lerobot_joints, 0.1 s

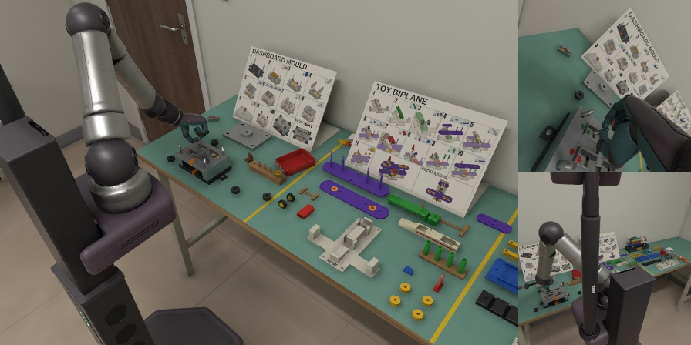R joints -57 46 -15 111 95 -27 -54, 472 238 96, 7 -21 -98, 100 -5 8, 0, tips 18 36 107, 19 53 108, 6 43 68, -10 42 60, -22 40 54. Torso joints 751. Base. Camera -232 -829 941, 52 58 -63, 69 -72 -8
{"j1.pos": -56.7, "j2.pos": 46.5, "j3.pos": -15.4, "j4.pos": 110.9, "j5.pos": 95.1, "j6.pos": -27.3, "j7.pos": -53.7, "grip.pos": 0, "thumb_x.pos": 17.7, "thumb_y.pos": 36.1, "thumb_z.pos": 106.6, "index_x.pos": 18.9, "index_y.pos": 52.7, "index_z.pos": 108.4, "middle_x.pos": 6.3, "middle_y.pos": 43.3, "middle_z.pos": 67.8, "ring_x.pos": -9.6, "ring_y.pos": 41.9, "ring_z.pos": 59.7, "little_x.pos": -21.7, "little_y.pos": 40.1, "little_z.pos": 54.3, "t1.pos": 751.0, "forward.pos": 0.0, "left.pos": 0.0, "turn_left.pos": 0.0}

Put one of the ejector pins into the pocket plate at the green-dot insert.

{"j1.pos": -56.6, "j2.pos": 46.5, "j3.pos": -15.4, "j4.pos": 110.9, "j5.pos": 95.2, "j6.pos": -27.3, "j7.pos": -53.7, "grip.pos": 0, "thumb_x.pos": 17.8, "thumb_y.pos": 39.0, "thumb_z.pos": 105.4, "index_x.pos": 19.5, "index_y.pos": 49.4, "index_z.pos": 107.3, "middle_x.pos": 6.3, "middle_y.pos": 43.5, "middle_z.pos": 67.5, "ring_x.pos": -9.7, "ring_y.pos": 41.9, "ring_z.pos": 59.1, "little_x.pos": -21.5, "little_y.pos": 40.0, "little_z.pos": 54.4, "t1.pos": 751.0, "forward.pos": -0.1, "left.pos": 0.1, "turn_left.pos": 0.0}
